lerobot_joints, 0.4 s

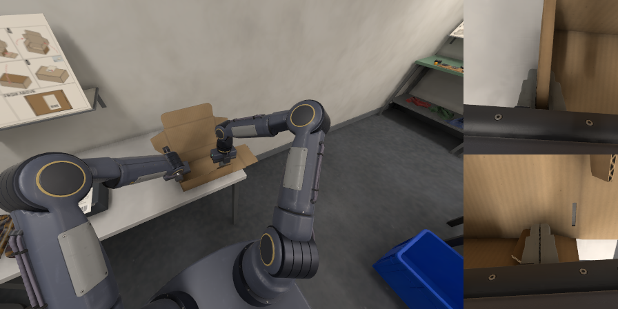R joints 25 43 33 93 -39 60 27, 492 -207 31, -6 15 -99, -3 -99 -15, 0. L joints -22 53 8 94 110 -36 -101, 557 -6 22, 46 0 -89, -1 -100 0, 9. Torso joints 412. Base. Camera 43 -36 664, 60 -30 -74, -45 -90 0
{"right_j1.pos": 25.0, "right_j2.pos": 42.7, "right_j3.pos": 33.3, "right_j4.pos": 93.1, "right_j5.pos": -39.5, "right_j6.pos": 60.0, "right_j7.pos": 26.8, "right_grip.pos": 0, "left_j1.pos": -21.5, "left_j2.pos": 52.6, "left_j3.pos": 7.7, "left_j4.pos": 93.8, "left_j5.pos": 110.0, "left_j6.pos": -36.5, "left_j7.pos": -100.7, "left_grip.pos": 8, "t1.pos": 411.6, "forward.pos": 0.0, "left.pos": 0.0, "turn_left.pos": 0.0}

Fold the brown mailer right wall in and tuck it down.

{"right_j1.pos": 26.2, "right_j2.pos": 43.3, "right_j3.pos": 33.1, "right_j4.pos": 90.0, "right_j5.pos": -39.8, "right_j6.pos": 60.3, "right_j7.pos": 23.9, "right_grip.pos": 4, "left_j1.pos": -22.3, "left_j2.pos": 53.0, "left_j3.pos": 6.5, "left_j4.pos": 94.3, "left_j5.pos": 108.2, "left_j6.pos": -35.5, "left_j7.pos": -98.4, "left_grip.pos": 6, "t1.pos": 411.3, "forward.pos": 0.0, "left.pos": -0.1, "turn_left.pos": 0.0}
